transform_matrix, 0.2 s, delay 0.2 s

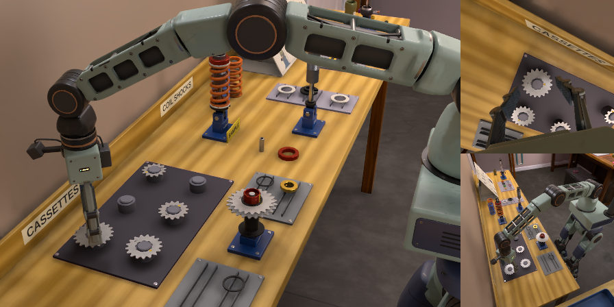R 685 160 57, 0 -1 -100, 63 -77 1, 90. Base. Camera 68 949 806, 32 -79 -53, -93 -38 0
matrix: 0.775 0.632 0.005 0.685 0.633 -0.775 -0.005 0.160 0.000 0.007 -1.000 0.057; gripper: 0.090
base: 0.000 0.000 0.000

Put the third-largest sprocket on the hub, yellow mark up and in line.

matrix: 0.774 0.633 0.004 0.685 0.633 -0.774 -0.005 0.160 0.000 0.007 -1.000 0.039
